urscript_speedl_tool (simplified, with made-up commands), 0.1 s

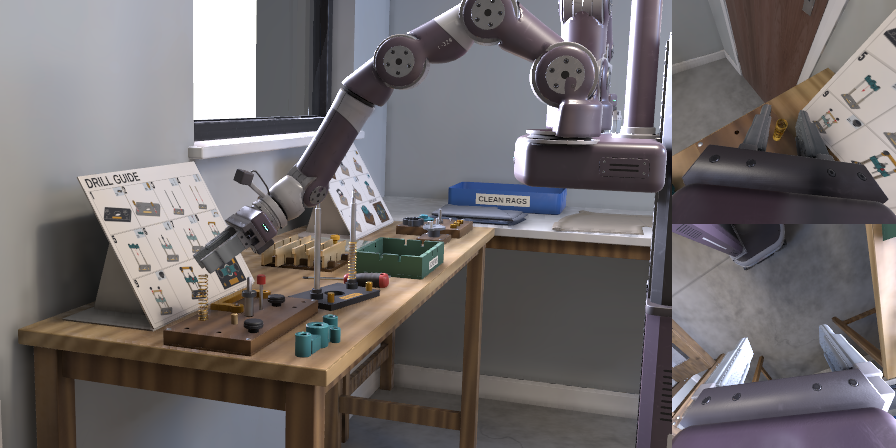R 612 101 2019, 0 100 0, -81 0 59, 94. L -217 281 1422, -75 56 -35, -43 0 90, 36. Base. Camera 407, 0 15 99, 100 -2 0

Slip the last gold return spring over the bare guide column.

right: speedl(in_tool([0.000, 0.000, 0.000, 0.00, 0.00, 0.00]), a=5)
right: rq_move(0)
left: speedl(in_tool([-0.064, 0.003, 0.038, 0.00, 0.00, 0.00]), a=5)
left: rq_move(156)
set_base([0.000, 0.000, 0.00])
